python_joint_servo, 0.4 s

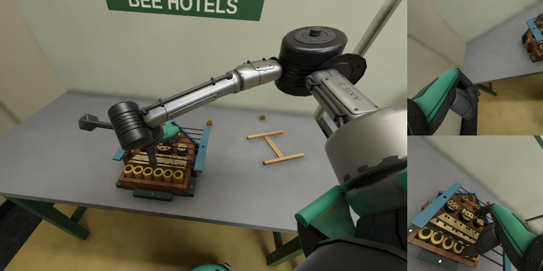R joints 105 32 -107 120 60 -98 125, 446 -92 138, 2 -2 -100, 80 -60 3, 87, tips 15 -4 125, 23 99 126, 6 97 125, -10 43 56, -22 41 51. L joints 92 98 -68 129 87 -70 24, 410 337 273, 0 1 -100, -99 16 0, 0, tips 22 -44 80, 17 -48 125, 6 -43 74, -10 -41 66, -22 -39 60. Torso joints 272. Base. Head -28 39. Camera 117 -40 509, 62 -37 -69, -47 -88 5
right.servo_j([1.838, 0.566, -1.861, 2.093, 1.040, -1.713, 2.180])
right.gripper.move(0.087)
right.move_thumb(0.015, -0.004, 0.125)
right.move_index(0.023, 0.099, 0.126)
right.move_middle(0.006, 0.097, 0.125)
right.move_ring(-0.010, 0.043, 0.056)
right.move_little(-0.022, 0.041, 0.051)
left.servo_j([1.608, 1.705, -1.191, 2.248, 1.524, -1.223, 0.417])
left.gripper.move(0.000)
left.move_thumb(0.022, -0.044, 0.080)
left.move_index(0.017, -0.048, 0.125)
left.move_middle(0.006, -0.043, 0.074)
left.move_ring(-0.010, -0.041, 0.066)
left.move_little(-0.022, -0.039, 0.060)
torso.move(0.272)
base.move(0.000, 0.000, 0.000)
head.move(-0.494, 0.684)

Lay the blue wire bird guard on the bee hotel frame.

right.servo_j([1.800, 0.484, -1.877, 2.038, 1.002, -1.689, 2.185])
right.gripper.move(0.071)
right.move_thumb(0.015, 0.009, 0.125)
right.move_index(0.023, 0.091, 0.127)
right.move_middle(0.006, 0.092, 0.125)
right.move_little(-0.021, 0.041, 0.052)
left.servo_j([1.604, 1.706, -1.196, 2.249, 1.521, -1.217, 0.418])
left.move_thumb(0.022, -0.045, 0.080)
left.move_middle(0.006, -0.044, 0.075)
left.move_ring(-0.010, -0.041, 0.067)
torso.move(0.273)
head.move(-0.493, 0.683)
